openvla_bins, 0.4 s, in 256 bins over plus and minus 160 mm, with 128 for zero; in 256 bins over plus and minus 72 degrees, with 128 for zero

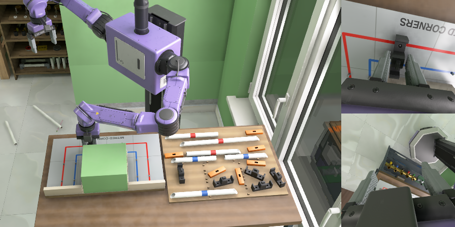R -573 -310 1764, -4 72 69, 67 -49 56, 94. L -354 144 1714, -5 72 69, 99 -4 11, 33. Base. Camera 1349, 4 -72 -69

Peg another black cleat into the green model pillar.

128 128 128 128 128 128 255 161 93 75 128 134 135 89 128 128 128
